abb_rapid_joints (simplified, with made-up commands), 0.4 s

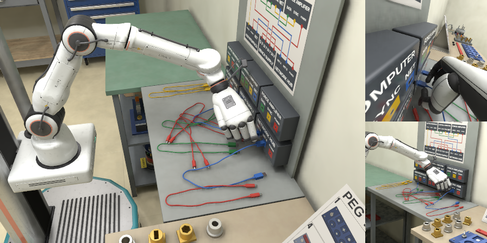R joints 3 27 87 -66 60 103, 772 -173 53, 40 -2 -92, 3 -100 4, 9, tips 25 44 155, 25 87 156, 9 62 102, -14 57 92, -30 56 84. Torso joints 320. Base. Camera 427 -954 775, 11 78 -62, 99 -16 -3
MoveAbsJ [3.5,26.9,86.7,-66.1,59.9,103.5], v10, fine, tool0;
g_MoveTo 8.9;
Set_thumb [25.3,44.4,155.1];
Set_index [25.1,87.5,156.0];
Set_middle [8.9,61.6,102.1];
Set_ring [-13.9,57.1,92.4];
Set_little [-30.4,55.7,84.3];
Set_torso [320.2];
Set_base [0.0,0.0,0.0];

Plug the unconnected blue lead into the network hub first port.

MoveAbsJ [3.6,26.4,87.4,-65.9,59.6,103.5], v10, fine, tool0;
g_MoveTo 7.3;
Set_thumb [24.6,46.1,155.1];
Set_index [25.0,87.6,157.0];
Set_middle [8.9,61.6,105.1];
Set_ring [-13.9,57.0,93.4];
Set_little [-30.0,56.0,84.4];
Set_base [-0.1,-0.1,0.0];
